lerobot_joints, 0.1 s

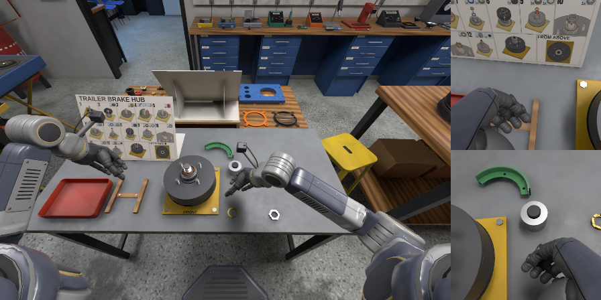R joints 48 46 -91 113 42 -78 98, 399 -20 122, -21 64 -73, 81 -30 -50, 58, tips 15 11 124, 21 84 126, 4 84 125, -13 84 122, -27 83 111. L joints 77 58 -64 101 64 -102 50, 419 342 199, -25 -48 -84, -75 -45 48, 57, tips 15 -11 124, 21 -83 125, 4 -84 125, -12 -84 122, -27 -86 110. Torso joints 670. Base. Head 0 50. Camera 110 1 677, 64 0 -77, 0 -100 0
{"right_j1.pos": 48.2, "right_j2.pos": 46.1, "right_j3.pos": -91.0, "right_j4.pos": 113.2, "right_j5.pos": 42.0, "right_j6.pos": -78.4, "right_j7.pos": 97.9, "right_grip.pos": 61, "right_thumb_x.pos": 14.9, "right_thumb_y.pos": 10.6, "right_thumb_z.pos": 124.2, "right_index_x.pos": 21.1, "right_index_y.pos": 84.0, "right_index_z.pos": 125.6, "right_middle_x.pos": 4.1, "right_middle_y.pos": 83.8, "right_middle_z.pos": 125.4, "right_ring_x.pos": -12.5, "right_ring_y.pos": 83.7, "right_ring_z.pos": 122.0, "right_little_x.pos": -26.6, "right_little_y.pos": 83.3, "right_little_z.pos": 110.8, "left_j1.pos": 77.0, "left_j2.pos": 58.2, "left_j3.pos": -64.0, "left_j4.pos": 101.4, "left_j5.pos": 63.7, "left_j6.pos": -102.3, "left_j7.pos": 50.5, "left_grip.pos": 59, "left_thumb_x.pos": 15.3, "left_thumb_y.pos": -11.2, "left_thumb_z.pos": 124.2, "left_index_x.pos": 20.9, "left_index_y.pos": -82.7, "left_index_z.pos": 125.4, "left_middle_x.pos": 4.1, "left_middle_y.pos": -83.5, "left_middle_z.pos": 125.1, "left_ring_x.pos": -12.4, "left_ring_y.pos": -83.9, "left_ring_z.pos": 121.6, "left_little_x.pos": -27.4, "left_little_y.pos": -85.7, "left_little_z.pos": 109.6, "t1.pos": 670.5, "forward.pos": 0.0, "left.pos": 0.0, "turn_left.pos": 0.0, "pan.pos": 0.0, "tilt.pos": 49.9}

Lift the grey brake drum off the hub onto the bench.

{"right_j1.pos": 45.4, "right_j2.pos": 45.8, "right_j3.pos": -86.0, "right_j4.pos": 110.4, "right_j5.pos": 46.1, "right_j6.pos": -81.3, "right_j7.pos": 102.5, "right_grip.pos": 61, "right_thumb_x.pos": 15.3, "right_thumb_y.pos": 9.9, "right_thumb_z.pos": 124.2, "right_index_x.pos": 21.1, "right_index_y.pos": 83.7, "right_index_z.pos": 125.6, "right_middle_x.pos": 4.1, "right_middle_y.pos": 83.5, "right_middle_z.pos": 125.4, "right_ring_x.pos": -12.6, "right_ring_y.pos": 83.5, "right_ring_z.pos": 122.0, "right_little_x.pos": -27.5, "right_little_y.pos": 86.5, "right_little_z.pos": 109.9, "left_j1.pos": 76.2, "left_j2.pos": 59.7, "left_j3.pos": -66.5, "left_j4.pos": 98.2, "left_j5.pos": 67.6, "left_j6.pos": -101.1, "left_j7.pos": 58.4, "left_grip.pos": 60, "left_thumb_x.pos": 15.4, "left_thumb_y.pos": -10.2, "left_thumb_z.pos": 124.2, "left_index_x.pos": 20.9, "left_index_y.pos": -82.3, "left_index_z.pos": 125.6, "left_middle_x.pos": 4.1, "left_middle_y.pos": -83.6, "left_middle_z.pos": 125.1, "left_ring_x.pos": -12.4, "left_ring_y.pos": -83.7, "left_ring_z.pos": 121.6, "left_little_x.pos": -27.5, "left_little_y.pos": -85.7, "left_little_z.pos": 109.6, "t1.pos": 670.4, "forward.pos": 0.0, "left.pos": -0.1, "turn_left.pos": 0.0, "pan.pos": 0.0, "tilt.pos": 49.9}
